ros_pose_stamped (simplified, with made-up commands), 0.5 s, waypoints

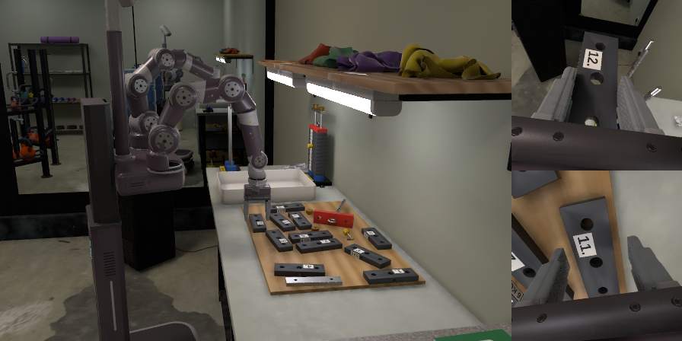R 379 -260 53, -1 0 -100, -95 30 1, 70. L 450 487 428, 22 83 -51, 96 -26 -1, 50. Base. Camera -260 -1709 662, 39 88 -26, 92 -40 0
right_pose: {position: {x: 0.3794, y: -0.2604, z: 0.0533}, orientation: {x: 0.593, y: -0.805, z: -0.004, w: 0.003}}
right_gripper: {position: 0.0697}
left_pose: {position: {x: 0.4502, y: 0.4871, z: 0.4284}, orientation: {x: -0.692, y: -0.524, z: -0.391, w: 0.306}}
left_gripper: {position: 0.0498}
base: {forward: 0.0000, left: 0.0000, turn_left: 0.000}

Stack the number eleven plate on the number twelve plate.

right_pose: {position: {x: 0.3857, y: -0.2590, z: 0.0315}, orientation: {x: 0.599, y: -0.800, z: -0.007, w: 0.001}}
left_pose: {position: {x: 0.5030, y: 0.5054, z: 0.4289}, orientation: {x: -0.689, y: -0.525, z: -0.394, w: 0.308}}
left_gripper: {position: 0.0393}
base: {forward: 0.0000, left: -0.0002, turn_left: 0.000}
